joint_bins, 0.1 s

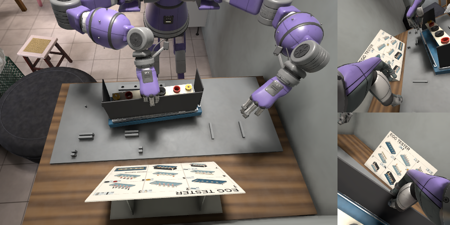R joints 131 39 -97 105 67 -70 64, 576 -91 207, 0 0 -100, 99 12 0, 0, tips 15 37 124, 24 51 126, 5 51 125, -10 43 56. L joints 127 40 -91 51 120 -73 -50, 653 253 235, 0 0 -100, -53 85 0, 47, tips 15 -16 124, 24 -78 126, 6 -78 126, -10 -40 66. Torso joints 408. Base. Camera 969 -69 797, -49 4 -87, 7 100 1

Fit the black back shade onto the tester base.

128 128 128 128 129 128 128 0 128 128 128 128 128 128 128 128 128 128 128 128 128 128 128 128 128 128 128 124 128 128 128 128 128 128 128 128 128 128 128 128 128 128 128 128
